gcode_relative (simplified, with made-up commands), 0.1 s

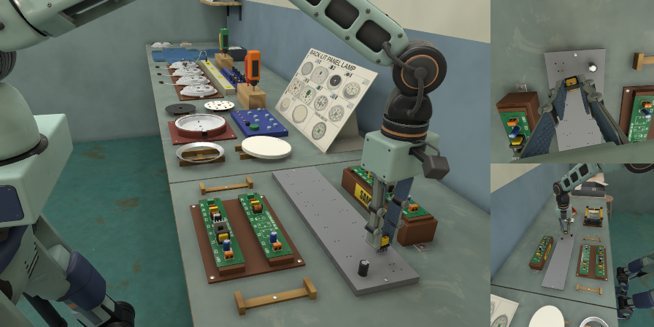R 640 -141 82, 0 0 -100, -97 -26 0, 24. Base. Camera 304 -591 467, 18 88 -45, 98 -20 0

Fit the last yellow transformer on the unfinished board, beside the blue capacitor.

G91 G1 X-9.5 Y6.2 Z1.8 A-0.1 B0.1 C10.5 S15.6
